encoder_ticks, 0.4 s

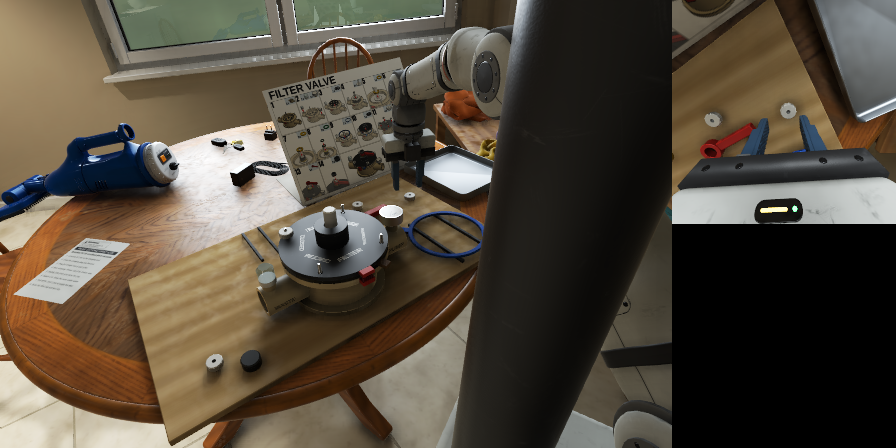R joints -47 49 63 0 67 5, 528 500 64, 0 0 -100, 67 -75 0, 44. Torso joints 355. Base. Camera -214 145 529, 64 51 -57, 56 -82 -10
1515,2611,2770,2051,2811,2106,44,355,0,0,2048

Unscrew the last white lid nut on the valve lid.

1450,2512,2844,2054,2836,2298,44,355,0,0,2048
